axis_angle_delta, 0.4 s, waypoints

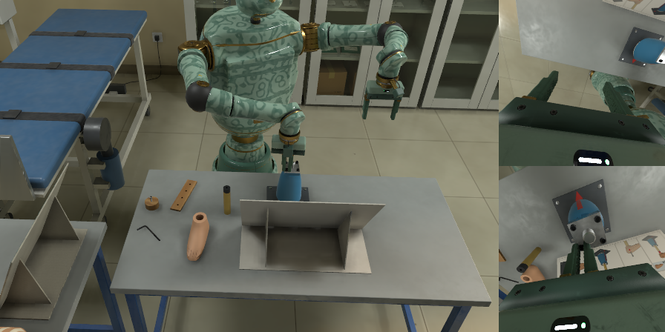R 500 -57 903, 1 1 -100, 50 86 1, 9. L 541 261 1063, 1 0 -100, -43 -90 0, 85. Base. Camera 1544 -666 1868, -71 32 -62, 40 92 1

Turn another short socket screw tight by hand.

right position: 0.0 0.0 0.2; rotation: 0.05 -0.05 -1.00 3.7; gripper: 2.4
left position: 0.0 0.1 0.0; rotation: 0.28 0.11 0.95 0.6
base: 0.0 -0.1 0.0
